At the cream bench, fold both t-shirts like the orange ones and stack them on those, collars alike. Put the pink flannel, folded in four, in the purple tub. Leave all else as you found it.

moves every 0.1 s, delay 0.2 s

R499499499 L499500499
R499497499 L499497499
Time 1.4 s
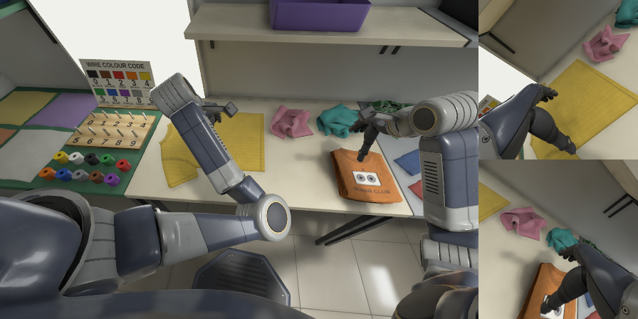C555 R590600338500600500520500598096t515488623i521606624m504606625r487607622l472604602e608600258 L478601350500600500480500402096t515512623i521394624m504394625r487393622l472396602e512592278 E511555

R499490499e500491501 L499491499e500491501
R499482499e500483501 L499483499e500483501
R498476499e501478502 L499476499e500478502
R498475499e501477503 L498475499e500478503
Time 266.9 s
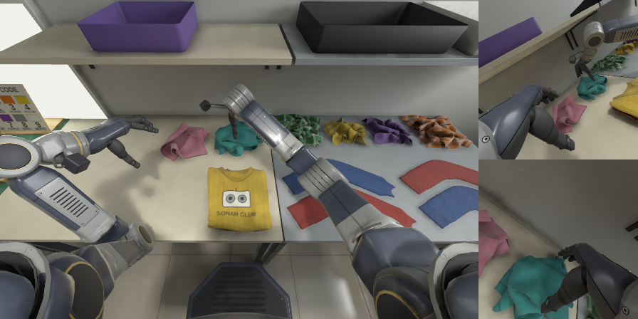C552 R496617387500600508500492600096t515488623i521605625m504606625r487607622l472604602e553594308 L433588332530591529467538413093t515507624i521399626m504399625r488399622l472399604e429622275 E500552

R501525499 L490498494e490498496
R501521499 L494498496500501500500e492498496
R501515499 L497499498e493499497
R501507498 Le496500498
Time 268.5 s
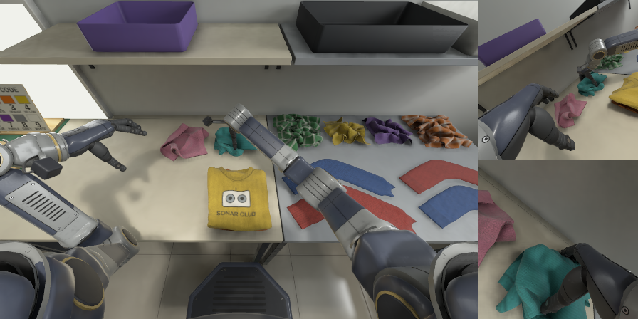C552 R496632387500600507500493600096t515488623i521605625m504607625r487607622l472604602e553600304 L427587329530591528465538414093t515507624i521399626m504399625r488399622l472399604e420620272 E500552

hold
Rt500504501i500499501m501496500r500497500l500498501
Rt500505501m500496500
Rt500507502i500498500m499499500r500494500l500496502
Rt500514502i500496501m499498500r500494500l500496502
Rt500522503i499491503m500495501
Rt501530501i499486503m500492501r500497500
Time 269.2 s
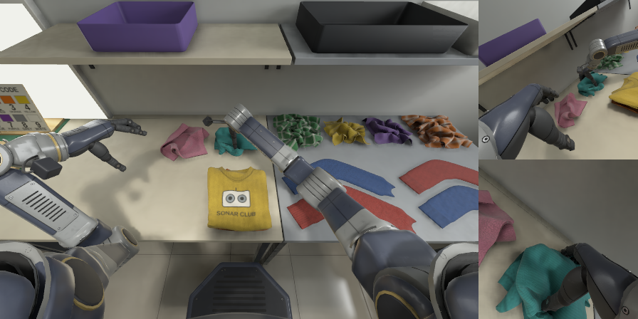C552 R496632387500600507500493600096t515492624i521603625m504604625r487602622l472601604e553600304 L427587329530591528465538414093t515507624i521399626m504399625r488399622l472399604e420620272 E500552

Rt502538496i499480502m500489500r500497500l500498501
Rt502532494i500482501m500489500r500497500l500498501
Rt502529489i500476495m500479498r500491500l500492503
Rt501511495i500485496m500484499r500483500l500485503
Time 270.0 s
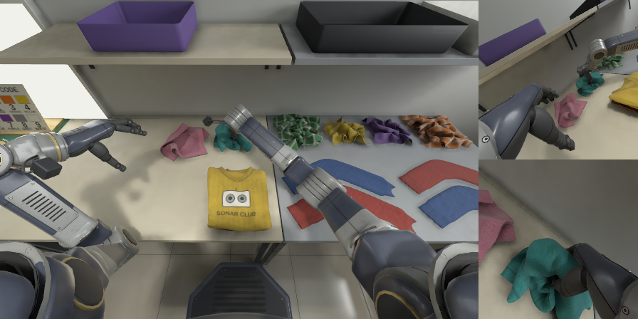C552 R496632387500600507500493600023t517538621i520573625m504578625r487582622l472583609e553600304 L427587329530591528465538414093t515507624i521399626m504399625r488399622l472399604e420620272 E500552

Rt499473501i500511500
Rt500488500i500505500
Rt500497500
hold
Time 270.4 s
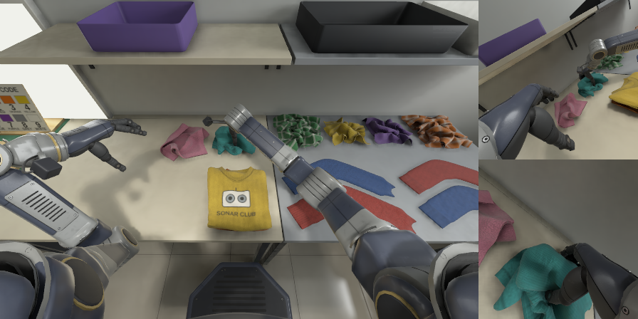C552 R496632387500600507500493600069t515504625i521588625m504588625r487589622l472590608e553600304 L427587329530591528465538414093t515507624i521399626m504399625r488399622l472399604e420620272 E500552

Ri500499500m500499501r500494500l500495501
Rt501514500i500492500m500496500
Rt501528498i500485500m500492500
Rt502536494i500481499m500489499r500496500l501497500
Rt502530492i500482497m500486498r500491500l501491500
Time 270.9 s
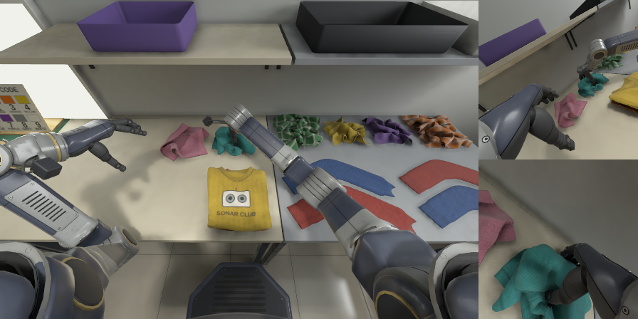C552 R496632387500600507500493600060t515511625i521584625m504586625r487585622l472586609e553600304 L427587329530591528465538414093t515507624i521399626m504399625r488399622l472399604e420620272 E500552

Rt501514495i500486497m500486498r500486500l500486500
Rt500504499i500492499m500492500r500490500l500490500
Rt499491503i500502501m500500501r500499500l500499500
R501499498t499481503i500511501m500508501r500507500l500507500
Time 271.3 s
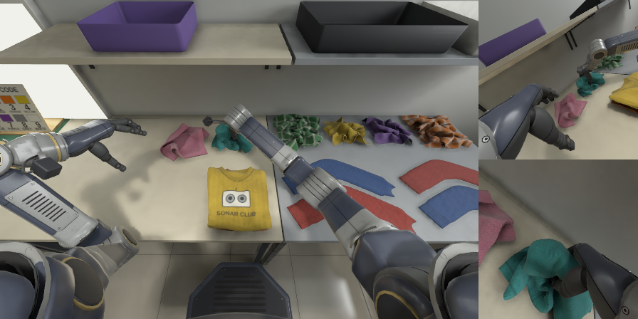C552 R496632387500600507500493600017t517537620i521567624m504572624r487573622l472575609e553600304 L427587329530591528465538414093t515507624i521399626m504399625r488399622l472399604e420620272 E500552

Rt499479503i500513501m500509501r500509500l500509500
Rt499482501i500510500m500508500
Rt499491500i500504500m500503500l500503500
Rt500497500
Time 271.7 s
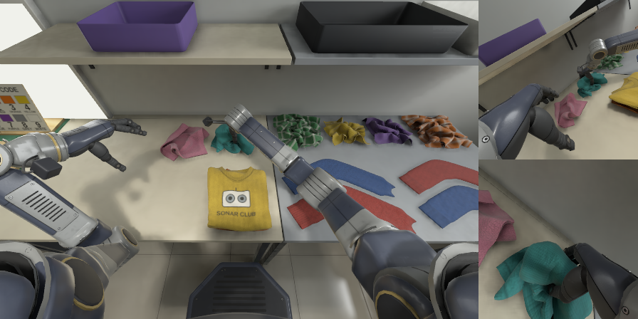C552 R496632386500600507500493600046t516518624i521578625m504579625r487579622l472581609e553600304 L427587329530591528465538414093t515507624i521399626m504399625r488399622l472399604e420620272 E500552

Rt500501500
Rt500506500i500498500r500495500l500495500
Rt501517499i499492500m500497500
Rt502526495i499487499m500494499
Rt502527494i499486498m500491499r500496500l500497500
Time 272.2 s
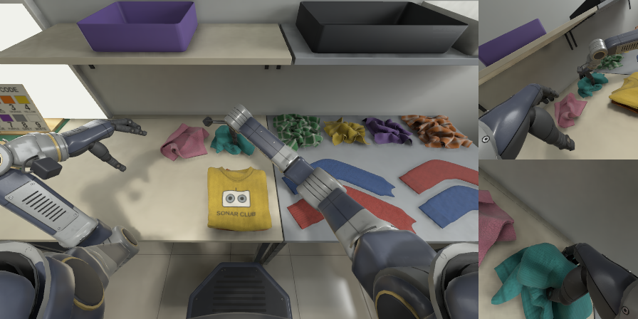C552 R496632386500600507500493600052t515514624i521580625m504581625r487580622l472582609e553600304 L427587329530591528465538414093t515507624i521399626m504399625r488399622l472399604e420620272 E500552

Rt501520494i500487497m500490498r500493500l500494500
Rt500507499i500493499m500493500r500492500l500492500
Rt500500501r500493500l500493500
Rt499497501i500498500r500495500l500495500
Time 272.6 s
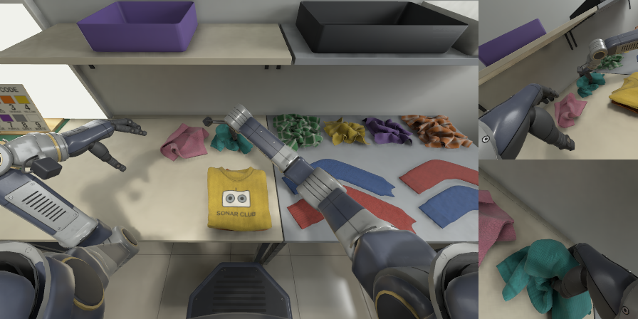C552 R496632386500600507500493600017t517538620i520568624m504573624r487574622l472575609e553600304 L427587329530591528465538414093t515507624i521399626m504399625r488399622l472399604e420620272 E500552

Rt500501500i500496500m500497500r500496500l500496500
Rt499500500i500498500r500497500
Rt500508498i500494499m500496499
Rt501517494i500490497m500494498r500498500l501498500
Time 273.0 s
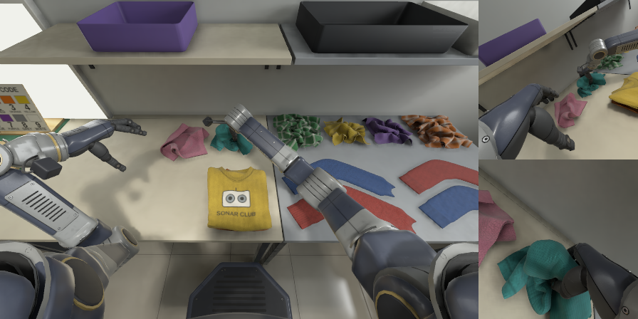C552 R496632386500600507500493600019t516534622i521567624m504569625r487566622l472568609e553600304 L427587329530591528465538414093t515507624i521399626m504399625r488399622l472399604e420620272 E500552

Rt503527488i500484495m501491497r500498500
Rt503528486i500483494m501491497
Rt503527487i499483494m501491497r500498499l500499500
Ri499482494m500490497r500498499l500498500
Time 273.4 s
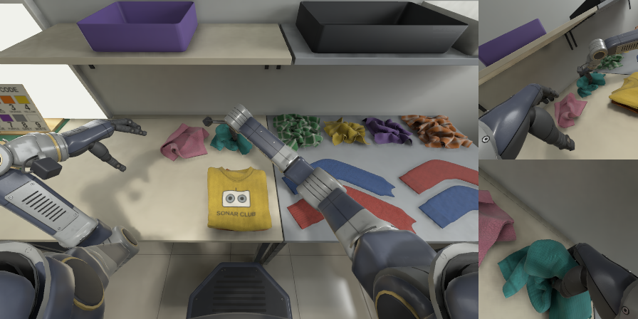C552 R496632386500600507500493600013t516538621i521564624m504567624r487565622l473566609e553600304 L427587329530591528465538414093t515507624i521399626m504399625r488399622l472399604e420620272 E500552

Rt503527487r500497500
Rt503527486i499481494m500490497l500498500
Rt503528486m500489497r501497500
Ri499480493l500498500
Rr500497499
Rt503529485i500479493m501489496l500498500
hold
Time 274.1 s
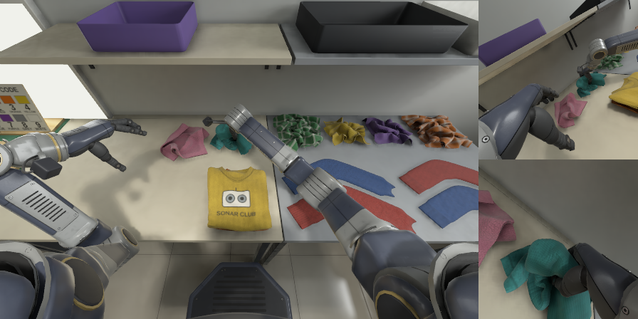C552 R496632386500600507500493600011t517539622i521564625m503565625r488562622l472562609e553600304 L427587329530591528465538414093t515507624i521399626m504399625r488399622l472399604e420620272 E500552

hold
Rt503530485m501488496r501497500
Rl500499500
R501500498
Rt503531484i497479492r500497499
R502500499
hold
R501500499t503531484
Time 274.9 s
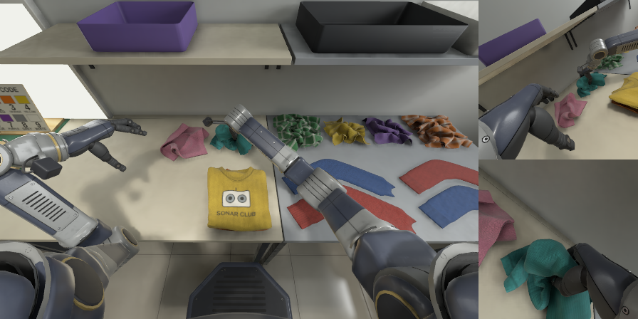C552 R496632386500600507500493600011t517538622i522563625m505565625r488561623l472560609e554600304 L427587329530591528465538414093t515507624i521399626m504399625r488399622l472399604e420620272 E500552

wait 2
R501495499501500500500
R501490499502500500500
R501485498504500500500
R500480498506499500500
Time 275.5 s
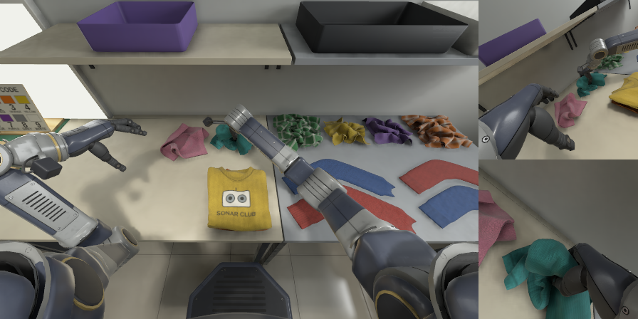C552 R496631386500600508500492600010t516539622i519564625m505564625r487560622l472560609e554600304 L427587329530591528465538414093t515507624i521399626m504399625r488399622l472399604e420620272 E500552

R499475497507498500500
R499472496508498501500
R499471495510498501500
R499472495511497500500m500488495e509500499
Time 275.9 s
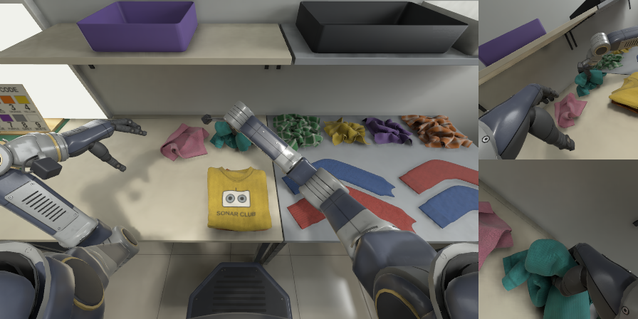C552 R496623386500599515498485599010t516539622i519564625m505564625r487560622l472560609e555600304 L427587329530591528465538414093t515507624i521399626m504399625r488399622l472399604e420620272 E500552

R499473494512496500500l500499500
R499474494513496501500
R499475493513495502500
R498475492513495502500r500497499
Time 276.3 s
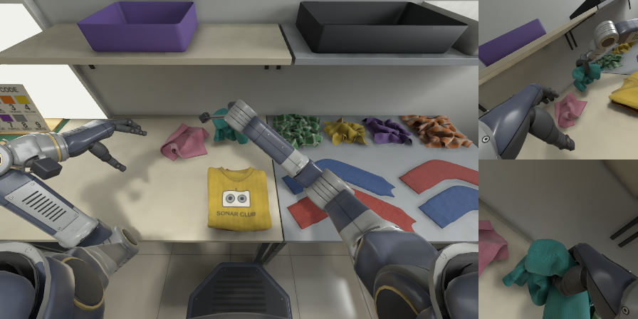C552 R495611385498595531494469595010t516540622i519564625m504565625r487560622l472560609e559601303 L427587329530591528465538414093t515507624i521399626m504399625r488399622l472399604e420620272 E500552

R498475491513496501500i501477491
R498475491513496501500
R497474491513495502500e509503496
R496474490512495503500e508502496
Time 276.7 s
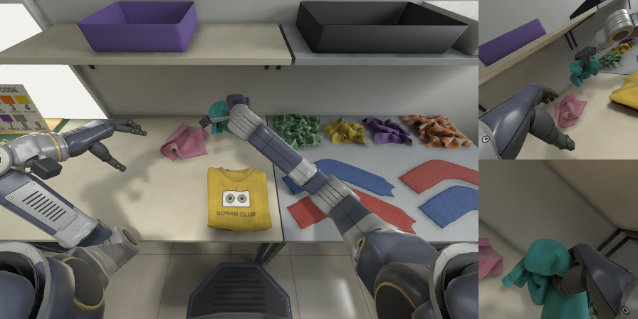C552 R493600382494587549489451586009t517540622i519565626m504565625r487560622l472560609e562604300 L427587329530591528465538414093t515507624i521399626m504399625r488399622l472399604e420620272 E500552

R496474488512496503500e506504495
R495475487512496502500e504505495
R495478488511496502500e503504496
R496481490510497502500e503503496
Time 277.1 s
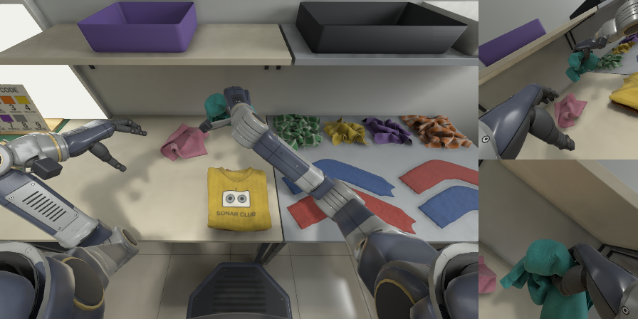C552 R491589379487576563485435575009t518540622i520565626m504565625r487560622l472560609e565606298 L427587329530591528465538414093t515507624i521399626m504399625r488399622l472399604e420620272 E500552

R497486492507498502500
R498490494505498502500
R499494496
hold
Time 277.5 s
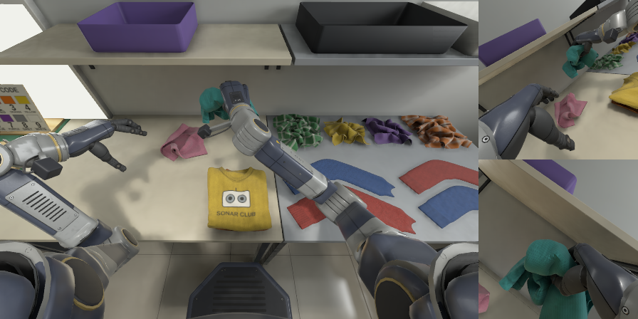C552 R489580375482566573484425564009t518541622i520565626m504565625r487559622l472560609e566607297 L427587329530591528465538414093t515507624i521399626m504399625r488399622l472399604e420620272 E500552

R501499499501500500500
hold
hold
hold
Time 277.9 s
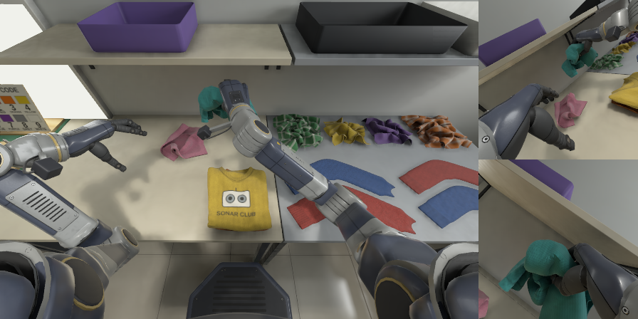C552 R488579374480564574484423562009t518541622i520565626m504565625r487559622l472560609e567607297 L427587329530591528465538414093t515507624i521399626m504399625r488399622l472399604e420620272 E500552

hold
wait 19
B498500500
B489502500
B474505499
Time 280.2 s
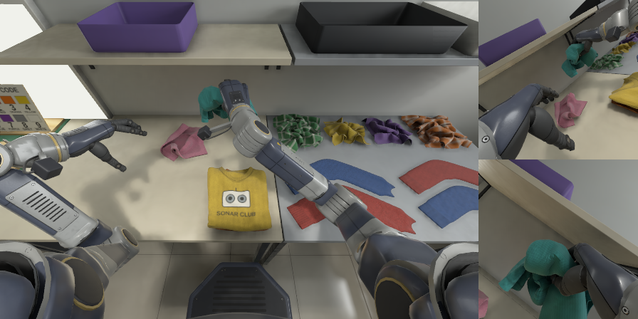C552 R488579374480564574484423562009t518541622i520565626m504565625r487559622l472560609e567608296 L427587329530591528465538414093t515507624i521399626m504399625r488399622l472399604e420620272 E500552

B459507499
B450508499
B447508499
B451508499
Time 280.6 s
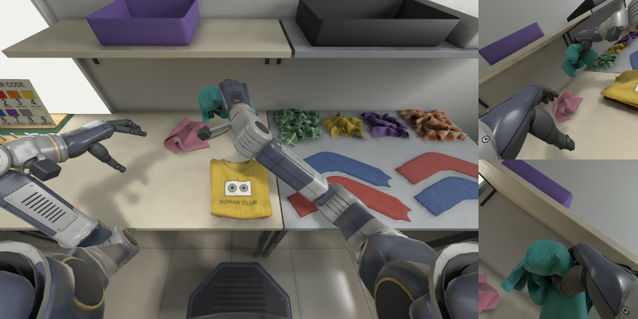C552 R488579373480564574484424562009t518541622i520565626m504565625r487559622l472560609e567607298 L427587328530591527465537414093t515507624i521399626m504399625r488399622l472399604e421620274 E500552

B461507499
B476504499
B491502500
B499504500
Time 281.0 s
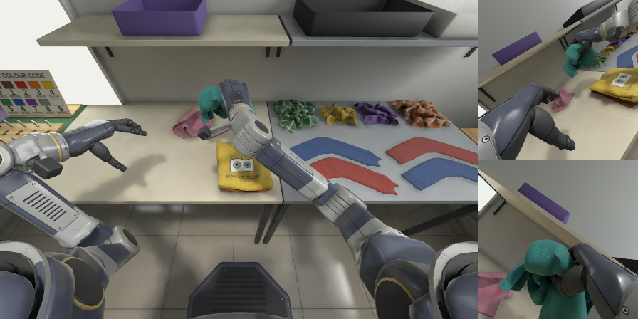C552 R488578375480564574483423562009t518541622i520565626m504565625r487559622l472560609e567608300 L427587329530591528465538414093t515507624i521399626m504399625r488399622l472399604e421621275 E500552

B500511500
B497519500
B495527500
B493534500
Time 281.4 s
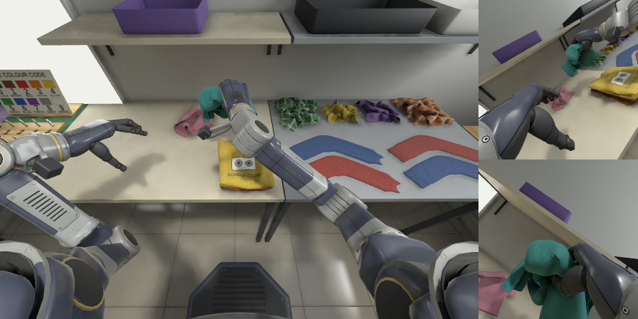C552 R488579374480565574484424563009t518541622i520565626m504565625r487559622l472560609e566607296 L426587329530592527465537414093t515507624i521399626m504399625r488399622l472399604e420620271 E500552

B492540500
B492545500
B492551500
B491556500
